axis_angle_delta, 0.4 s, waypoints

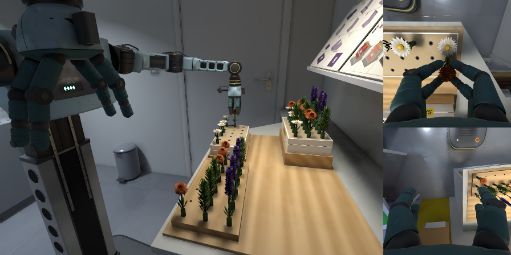R 439 -250 347, 0 0 -100, 0 100 0, 112, tips 19 -66 131, 19 66 131, -19 66 131, -19 -66 131. L 456 580 150, 0 0 -100, -9 100 0, 13, tips 19 15 130, 19 -14 130, -19 -15 131, -19 15 131. Base. Camera 685 -422 413, -41 85 -32, 91 42 -6

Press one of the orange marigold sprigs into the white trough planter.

right position: 0.0 0.0 0.0; rotation: 0.58 -0.81 -0.06 0.1; thumb: 0.0 0.0 0.0; index: 0.0 0.0 0.0; ring: 0.0 0.0 0.0
left position: 0.0 0.0 -0.4; rotation: -0.34 0.34 0.88 0.9; gripper: 0.0; thumb: 0.0 -0.3 -0.1; index: 0.0 0.6 -0.2; middle: 0.0 0.5 -0.2; ring: 0.0 -0.6 -0.2
base: 0.0 0.0 0.0
